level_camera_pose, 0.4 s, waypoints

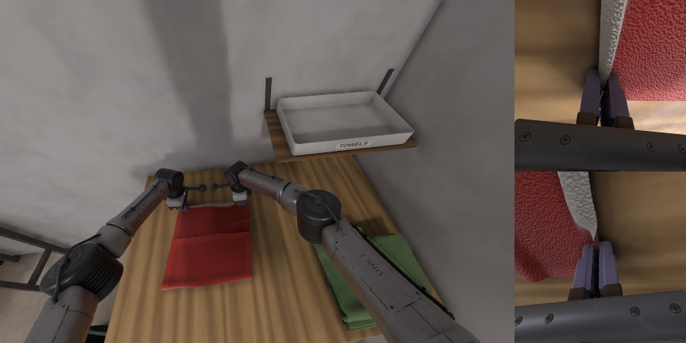R -70 708 378, 1 99 -12, -14 12 98, 4. L -310 708 353, 0 99 -12, 5 -12 -99, 6. Base. Camera 724, 0 80 61, 100 0 0
R483677345501599488486512598004 L423677338500599488505488401006 B500500500

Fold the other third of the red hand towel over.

R483675343500600498487502599000 L422675336500600498507498400007
